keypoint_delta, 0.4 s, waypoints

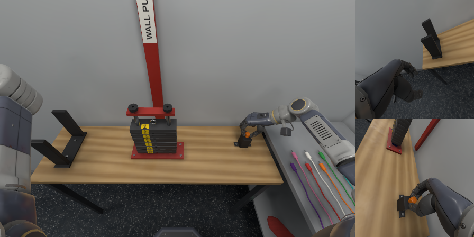R 329 573 422, -1 100 0, -86 0 51, 13, tips 15 33 124, 23 62 125, 6 61 124, -10 40 61, -21 39 55. L -547 444 95, -1 100 0, 45 1 -89, 45, tips 15 -17 125, 23 -77 126, 6 -77 125, -10 -40 66, -21 -39 60. Base. Head 0 48. Camera 1422, 0 74 67, 100 0 0

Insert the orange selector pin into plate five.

R499458500490500506512500493t501518494i498490497m500492497r500501496l500501497 L500500500502500496498500504t500500500i500500500m500500500r500500500l500500500 B500500500 E500500
